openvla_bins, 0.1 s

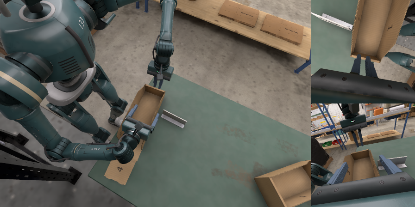R -41 38 717, 35 -65 67, 92 37 -13, 94. L 10 -90 809, -12 61 79, -94 -34 11, 14. Base. Camera 795, 6 -44 -89

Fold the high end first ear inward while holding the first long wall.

137 141 121 123 125 128 185 131 130 122 114 124 129 45 128 128 128
